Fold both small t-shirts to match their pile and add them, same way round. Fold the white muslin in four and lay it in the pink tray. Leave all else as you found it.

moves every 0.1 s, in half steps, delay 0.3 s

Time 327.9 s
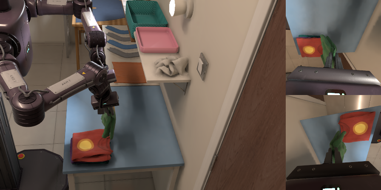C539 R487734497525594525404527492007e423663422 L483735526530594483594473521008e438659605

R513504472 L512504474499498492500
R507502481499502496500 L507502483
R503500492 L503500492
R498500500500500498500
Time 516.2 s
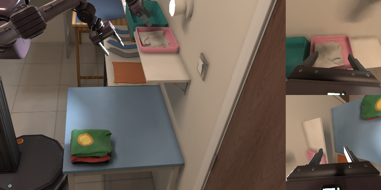C539 R485681550557582509419557487070e415617477 L524670612567574500501500400100e411617647

L526512500499508492494
L525512498499508492500
L523514498499506494494
L523514498499506494500
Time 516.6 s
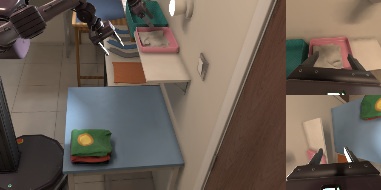C539 R485681550557582509419557487070e415617477 L529672611570572498497500400091e413620646

L523514498499508492494
L523514498499508492500
L520516499499506492494
L518516499499506492500
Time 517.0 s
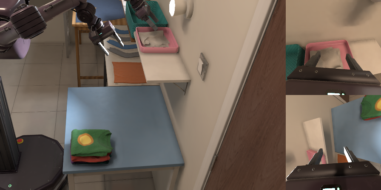C539 R484681550557582509419557487070e415617477 L535675610573568494492499400079e415625646

L518516499499506494494
L518516499499506494500
L519518497499506494494
L516518499
